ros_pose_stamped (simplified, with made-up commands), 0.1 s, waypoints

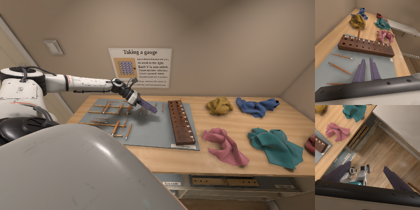R 274 -280 331, 15 3 -99, -29 -95 -8, 128. L 461 381 97, 46 -65 -61, -58 -74 35, 17. Base. Head 42 41. Camera 132 57 544, 56 51 -66, 67 -74 0
right_pose: {position: {x: 0.2739, y: -0.2799, z: 0.3310}, orientation: {x: -0.986, y: 0.151, z: -0.070, w: 0.028}}
right_gripper: {position: 0.1280}
left_pose: {position: {x: 0.4614, y: 0.3813, z: 0.0967}, orientation: {x: 0.869, y: -0.221, z: 0.337, w: 0.287}}
left_gripper: {position: 0.0168}
base: {forward: 0.0000, left: 0.0000, turn_left: 0.000}
head: {pan: 0.740, tilt: 0.719}

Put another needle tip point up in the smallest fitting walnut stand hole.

right_pose: {position: {x: 0.2730, y: -0.2807, z: 0.3314}, orientation: {x: -0.986, y: 0.147, z: -0.068, w: 0.025}}
left_pose: {position: {x: 0.4505, y: 0.4031, z: 0.0989}, orientation: {x: 0.889, y: -0.196, z: 0.306, w: 0.280}}
head: {pan: 0.738, tilt: 0.720}
